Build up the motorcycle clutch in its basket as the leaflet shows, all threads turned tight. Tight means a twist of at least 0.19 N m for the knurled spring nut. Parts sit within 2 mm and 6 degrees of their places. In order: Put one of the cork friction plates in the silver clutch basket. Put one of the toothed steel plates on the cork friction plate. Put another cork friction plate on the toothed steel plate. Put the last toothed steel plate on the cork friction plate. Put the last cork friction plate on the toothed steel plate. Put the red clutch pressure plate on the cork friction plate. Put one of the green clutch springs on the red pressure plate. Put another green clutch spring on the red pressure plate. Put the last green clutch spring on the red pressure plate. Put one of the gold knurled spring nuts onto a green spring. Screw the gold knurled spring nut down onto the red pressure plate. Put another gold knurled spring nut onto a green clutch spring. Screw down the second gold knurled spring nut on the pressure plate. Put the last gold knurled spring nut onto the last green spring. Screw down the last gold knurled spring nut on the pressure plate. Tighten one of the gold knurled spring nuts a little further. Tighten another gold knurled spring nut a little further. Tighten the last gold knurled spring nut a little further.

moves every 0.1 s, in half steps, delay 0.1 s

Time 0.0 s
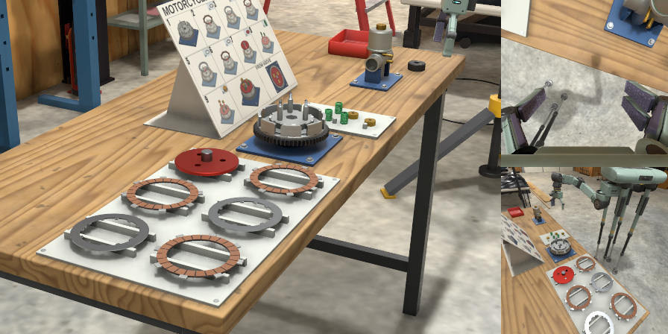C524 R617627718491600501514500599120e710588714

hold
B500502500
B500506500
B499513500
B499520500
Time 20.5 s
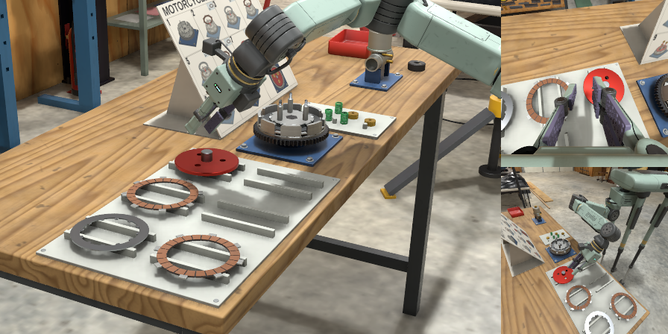C524 R480628587451576543564498577027e563584633

R487574484
R494556494498500502500
R498532500
hold
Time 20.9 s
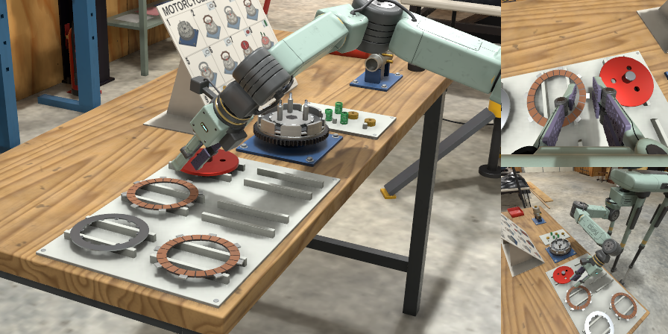C524 R475643582450575543565499576027e559591629

hold
hold
hold
R500512500
R502524500
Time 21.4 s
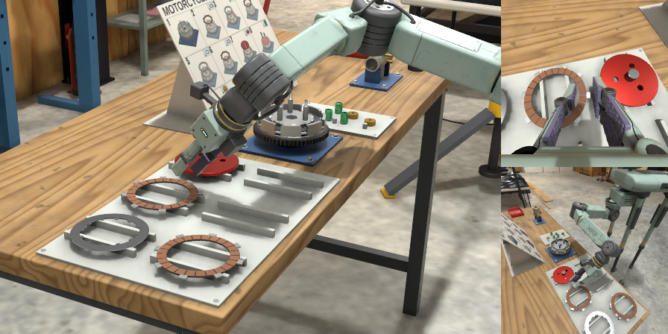C524 R475644582450575542564500576027e559592629

R502530500
R500524500
R500514502
hold
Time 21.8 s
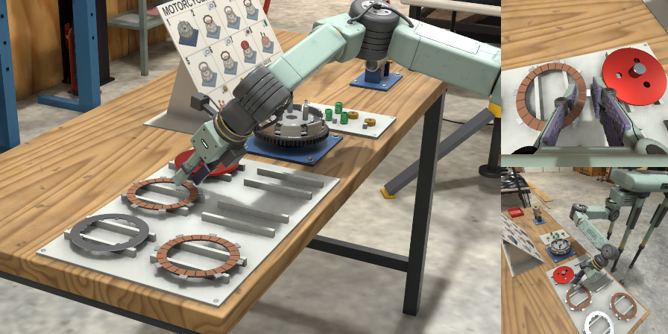C524 R476649582450575542564500576027e558594629

R502504502
R502506500
R500504500500500500473
hold
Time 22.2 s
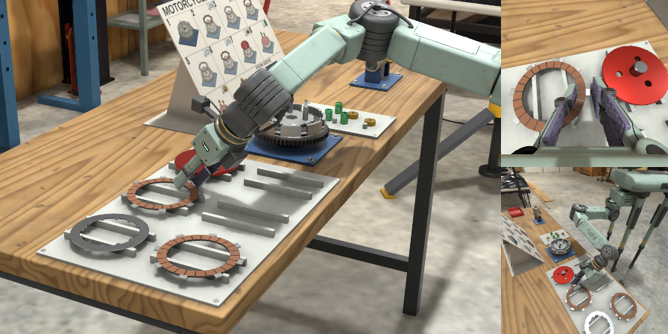C524 R476650582450575542564500576027e558595630

hold
hold
hold
hold
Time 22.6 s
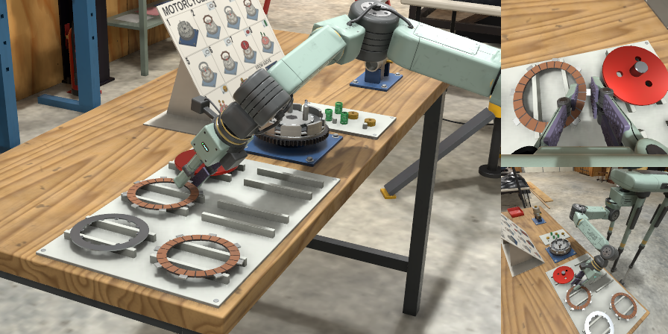C524 R476650582450575542564500576021e558595630

hold
hold
R500476500
R500448502
R504418504
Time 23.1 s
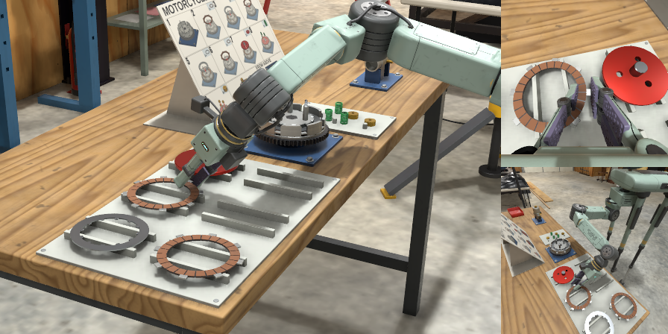C524 R476649582450575543564500577021e558594630

R508408508
R521408527500498500500
R536418547500496500500
R552446570500494500500e555474578
